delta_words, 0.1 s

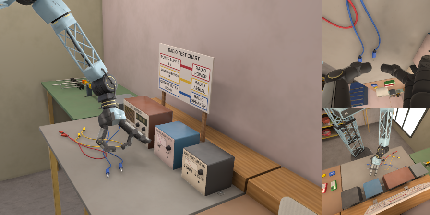R -156 609 1167, 26 88 -40, 94 -14 30, 21, tips 0 -24 158, 30 121 160, 0 21 159, -30 121 160. Camera 680, 1 34 94, 100 -3 0

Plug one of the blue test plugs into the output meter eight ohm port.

R down 3 near 1 open 1t500500500i500504496m500500500r500504496
